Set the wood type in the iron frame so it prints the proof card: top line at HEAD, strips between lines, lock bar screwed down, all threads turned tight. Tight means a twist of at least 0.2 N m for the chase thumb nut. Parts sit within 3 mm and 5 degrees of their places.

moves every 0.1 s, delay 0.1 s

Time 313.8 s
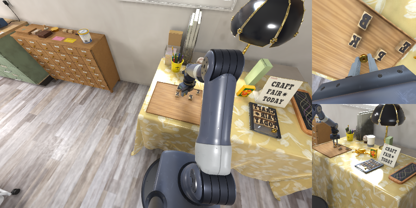C556 R553673385500600500584500554024e549557322

R550497474500485499500
R555499471500483499500
R557499469500483500500
R559499469500483500500
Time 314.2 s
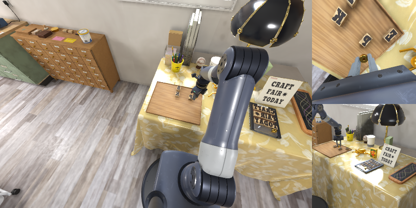C556 R571672376500600500572500569024e558554318

R557499470500483499500
R557500470500482499500
R558499469500482499500
R557499470500483499500
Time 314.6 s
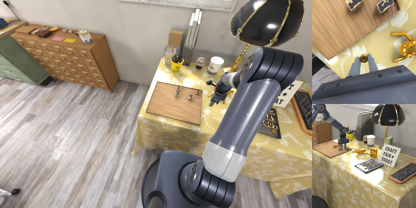C556 R597672363500600500551500586024e572552311

R558499470500482499500
R556499470500482499500
R557499470499482499500
R557499470499483499500
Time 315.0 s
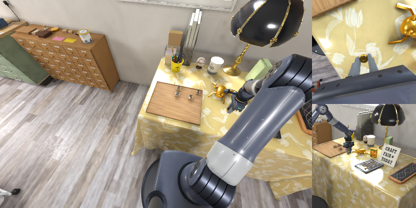C556 R622672350500600501526499597024e585553303

R556499470500483500500
R554499471500483500500
R552499473500484499500
R545499476500486499500
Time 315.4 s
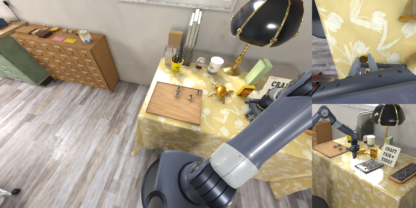C556 R647672337499600500500500600024e598558297

R535499481500489499500
R525499486500492499500
R517500491500494500500
R509502495
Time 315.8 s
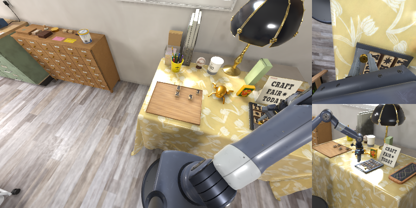C556 R663672329500600500482500598024e606563292

R503505497
R501505499500500499500
R500503500
R499501500
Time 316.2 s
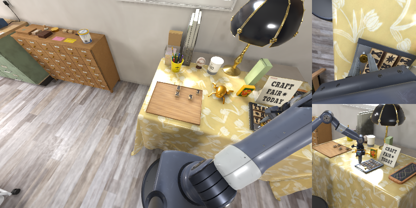C556 R666674327500600500480500598024e608565292

hold
hold
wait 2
R498499500
hold
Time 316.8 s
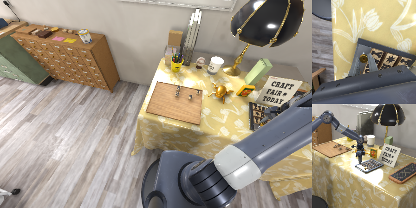C556 R666674328500600500480500598024e608566292

hold
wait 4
R500501499
R501502499
R501503498
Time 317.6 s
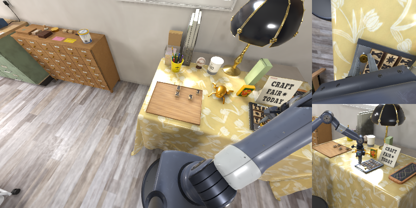C556 R666675328500600500480500598024e608566292

R500504499
R500505499
R500504500
R500504499
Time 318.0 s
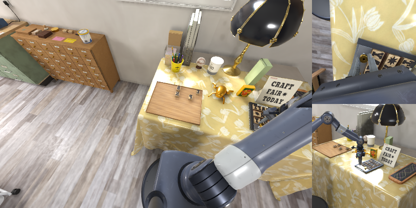C556 R666677327500600500480500598024e609567292

R499504500
R499504500
R500504500
R500504499
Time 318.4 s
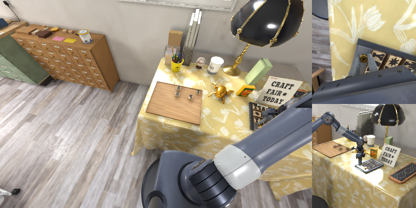C556 R666679327500600500480500598024e609568293

R500504500
R500504500
R500499500
hold
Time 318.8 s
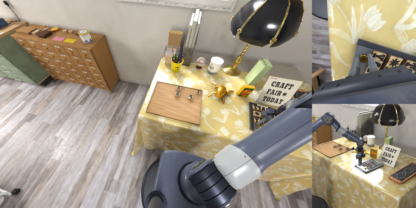C556 R666680327500600500480500598024e610569293

hold
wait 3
R500499499500514500490
R500499499500529500500
R500499499500540500500
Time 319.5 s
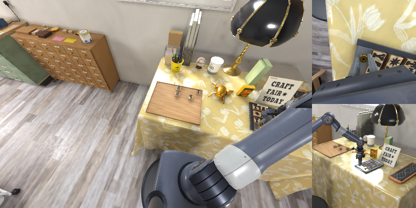C556 R666680327500600500488500599024e610569293

R500499499501548500500
R499499498501550500500
R499499498501551500500
R499499498500552500500
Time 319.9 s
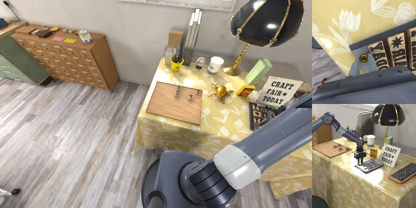C556 R666680327500600500561500579024e610568292

R499499498500552500500
R498500499501552500500
R498500499501551500500
R498500499500550500500
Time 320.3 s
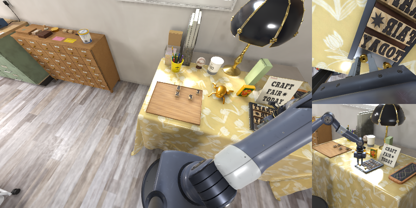C556 R666680327500600500598500521024e609568292

R498500499500551501500
R498500499501552501500
R498500500501552500500
R498500500500551501500
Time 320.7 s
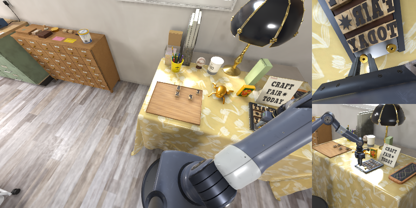C556 R666680327501600500584500446024e609568292

R498500500501552501500
R498500500501552500500
R498500501501551501500
R498500501501552501500
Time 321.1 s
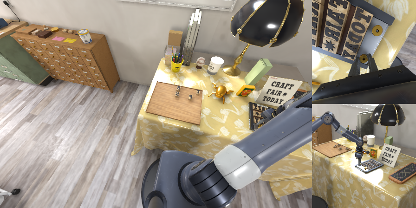C556 R665680327501600500512500401024e609568293

R498500501501551500500
R499500501501551500500
R499500501501551500500
R499500501501552500500
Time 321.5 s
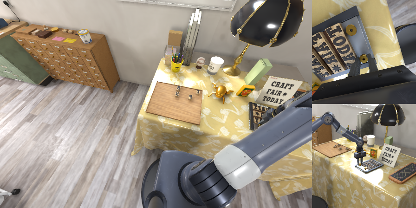C556 R665680327501600499447500415024e609568293

R499500501501552500500
R500500501502550500500
R500500501502552500500
R500500500501552500500
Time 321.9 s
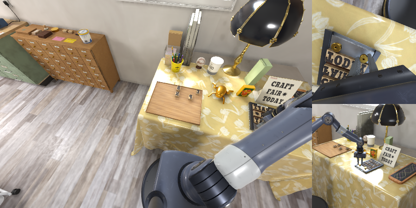C556 R666680328500600500403500477024e609569293

R500500500500551500500
R500500500501543500500
R500500500501533500510
R500500500500519500509
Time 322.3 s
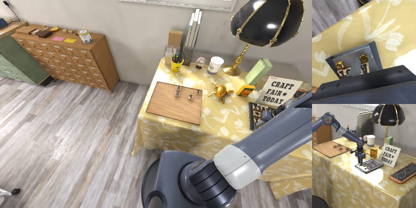C556 R666680328501600500416500554024e610569293

R500499500500507500500
hold
R499499499500497500500
R498500498500486500500
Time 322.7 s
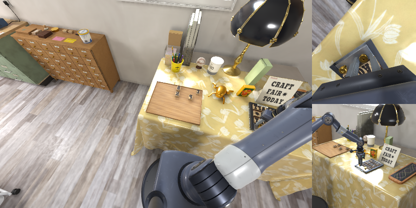C556 R666680328500600500423500563033e610569293

R498499498500472500500
R499499498500460500500
R499499499500452500500
R499499499500450500500
